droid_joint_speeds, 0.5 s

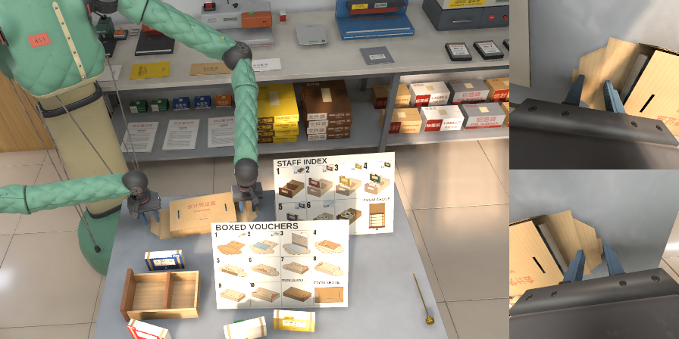R joints 47 26 -82 98 -130 81 97, 635 28 38, 3 5 -100, -42 -91 -5, 36. L joints 48 45 -72 80 -114 71 9, 788 360 14, -2 -4 -100, -42 -91 4, 36. Torso joints 912. Base. Camera 1770 -182 1372, -60 36 -72, 56 83 -5

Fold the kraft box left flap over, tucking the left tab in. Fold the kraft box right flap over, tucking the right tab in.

[-0.01, 0.00, 0.00, -0.01, -0.01, -0.01, -0.01, 0.67, 0.00, 0.00, 0.00, 0.00, 0.00, 0.00, 0.00, 0.67, 0.000, 0.000, 0.000, 0.000]
